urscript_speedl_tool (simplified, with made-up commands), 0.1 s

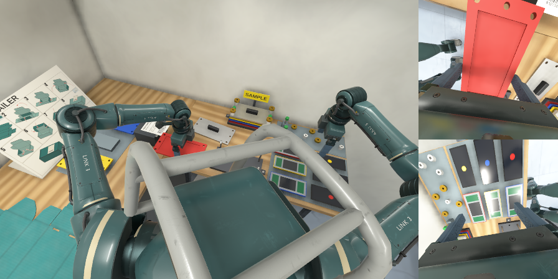R 439 603 491, 2 100 1, -30 1 -95, 110. L -90 697 522, -1 100 0, 32 0 95, 108. Base. Camera 1654, 2 77 63, 100 -2 0

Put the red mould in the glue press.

right: speedl(in_tool([0.000, 0.000, 0.000, 0.00, 0.00, 0.00]), a=5)
right: rq_move(0)
left: speedl(in_tool([-0.242, 0.024, -0.003, 0.00, 0.00, 0.00]), a=5)
left: rq_move(26)
set_base([0.000, 0.000, 0.00])
